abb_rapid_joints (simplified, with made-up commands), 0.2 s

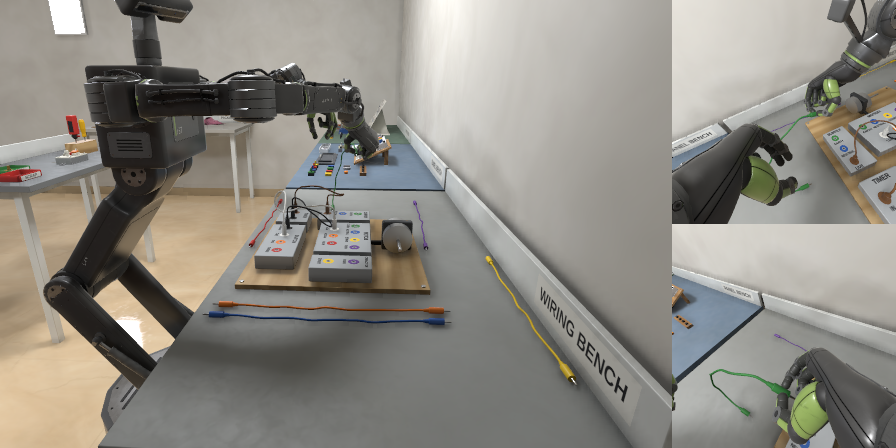R joints 92 12 -93 69 99 -48 54, 557 118 195, -36 52 -78, 93 29 -23, 0, tips 18 35 106, 19 56 108, 7 45 63, -10 43 56, -22 42 51. L joints 88 74 -74 127 74 -65 63, 444 226 242, 2 -31 -95, -100 -1 -2, 22, tips 15 -28 125, 24 -65 126, 6 -65 125, -10 -40 66, -21 -39 59. Torso joints 417. Base. Camera 579 -1104 407, -6 94 -33, 100 7 0
T_ROB_R: MoveAbsJ [91.7,11.7,-92.8,69.4,99.0,-48.0,54.0], v10, fine, tool0;
T_ROB_R: g_MoveTo 0.5;
T_ROB_R: Set_thumb [18.0,34.7,106.3];
T_ROB_R: Set_index [18.7,55.7,107.7];
T_ROB_R: Set_middle [6.6,44.6,63.1];
T_ROB_R: Set_ring [-10.1,42.6,55.8];
T_ROB_R: Set_little [-22.0,42.0,50.9];
T_ROB_L: MoveAbsJ [87.5,73.9,-74.5,127.1,74.4,-65.5,63.0], v10, fine, tool0;
T_ROB_L: g_MoveTo 22.1;
T_ROB_L: Set_thumb [14.8,-28.3,124.7];
T_ROB_L: Set_index [23.5,-65.3,125.5];
T_ROB_L: Set_middle [6.2,-65.5,125.4];
T_ROB_L: Set_ring [-9.7,-39.9,66.3];
T_ROB_L: Set_little [-21.1,-39.4,59.3];
Set_torso [417.0];
Set_base [0.0,0.0,0.0];

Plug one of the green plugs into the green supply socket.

T_ROB_R: MoveAbsJ [88.1,10.2,-90.3,63.3,104.5,-51.2,47.9], v150, fine, tool0;
T_ROB_R: g_MoveTo 0.0;
T_ROB_R: Set_thumb [18.8,43.9,102.1];
T_ROB_R: Set_index [20.8,45.9,101.1];
T_ROB_R: Set_middle [6.6,44.7,63.0];
T_ROB_R: Set_ring [-10.6,42.1,56.2];
T_ROB_R: Set_little [-21.4,41.6,51.2];
T_ROB_L: MoveAbsJ [86.6,67.7,-76.6,121.5,72.8,-57.9,68.4], v300, fine, tool0;
T_ROB_L: g_MoveTo 22.4;
T_ROB_L: Set_thumb [14.8,-28.1,124.7];
T_ROB_L: Set_index [23.9,-65.7,125.5];
T_ROB_L: Set_middle [6.8,-65.3,125.3];
T_ROB_L: Set_ring [-9.7,-40.0,66.6];
T_ROB_L: Set_little [-20.8,-39.4,59.5];
Set_torso [418.3];
